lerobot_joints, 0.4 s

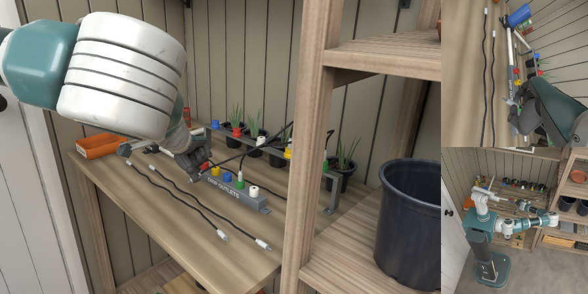R joints 81 63 -114 119 27 -36 29, 500 -179 88, 32 -24 -92, 61 80 0, 0, tips 18 36 106, 19 55 108, 6 45 62, -10 43 55, -22 42 50. Torso joints 749. Base. Camera 112 -748 480, 57 71 -41, 78 -63 -2
{"j1.pos": 81.3, "j2.pos": 63.5, "j3.pos": -113.7, "j4.pos": 118.7, "j5.pos": 26.6, "j6.pos": -35.8, "j7.pos": 29.2, "grip.pos": 0, "thumb_x.pos": 17.7, "thumb_y.pos": 35.6, "thumb_z.pos": 106.2, "index_x.pos": 18.6, "index_y.pos": 55.4, "index_z.pos": 108.5, "middle_x.pos": 6.3, "middle_y.pos": 45.0, "middle_z.pos": 62.1, "ring_x.pos": -10.4, "ring_y.pos": 43.5, "ring_z.pos": 55.1, "little_x.pos": -22.2, "little_y.pos": 42.3, "little_z.pos": 50.2, "t1.pos": 749.3, "forward.pos": 0.0, "left.pos": 0.0, "turn_left.pos": 0.0}

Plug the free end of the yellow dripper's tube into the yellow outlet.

{"j1.pos": 75.2, "j2.pos": 58.7, "j3.pos": -109.4, "j4.pos": 118.7, "j5.pos": 1.8, "j6.pos": -40.2, "j7.pos": 28.3, "grip.pos": 0, "thumb_x.pos": 19.2, "thumb_y.pos": 52.3, "thumb_z.pos": 96.1, "index_x.pos": 22.5, "index_y.pos": 37.7, "index_z.pos": 96.4, "middle_x.pos": 6.3, "middle_y.pos": 45.0, "middle_z.pos": 62.2, "ring_x.pos": -10.5, "ring_y.pos": 43.6, "ring_z.pos": 54.5, "little_x.pos": -21.8, "little_y.pos": 42.4, "little_z.pos": 50.2, "t1.pos": 749.4, "forward.pos": -0.1, "left.pos": -0.1, "turn_left.pos": 0.0}
